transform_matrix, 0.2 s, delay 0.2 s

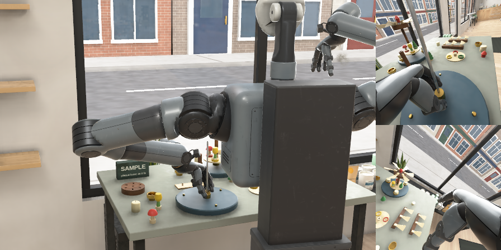R 492 -323 454, 0 0 -100, 100 0 0, 96, tips 17 -13 122, 29 106 123, 6 107 125, -18 107 121. L 431 109 45, -22 -36 -91, -85 52 0, 33, tips 17 -22 124, 26 -72 125, 6 -72 125, -13 -40 66. Base. Camera -1097 447 670, 96 -17 -24, -17 -98 1
right matrix: 0.002 1.000 -0.001 0.492 1.000 -0.002 0.002 -0.323 0.002 -0.001 -1.000 0.454; gripper: 0.096; thumb: 0.017 -0.013 0.122; index: 0.029 0.106 0.123; middle: 0.006 0.107 0.125; ring: -0.018 0.107 0.121
left matrix: -0.475 -0.852 -0.219 0.431 -0.773 0.523 -0.359 0.109 0.421 -0.001 -0.907 0.045; gripper: 0.033; thumb: 0.017 -0.022 0.124; index: 0.026 -0.072 0.125; middle: 0.006 -0.072 0.125; ring: -0.013 -0.040 0.066
base: 0.000 0.000 0.000

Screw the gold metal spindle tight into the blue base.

right matrix: 0.002 1.000 0.001 0.492 1.000 -0.002 0.001 -0.323 0.001 0.001 -1.000 0.454
left matrix: 0.072 -0.997 0.040 0.431 -0.904 -0.082 -0.420 0.109 0.422 -0.006 -0.907 0.044; gripper: 0.034
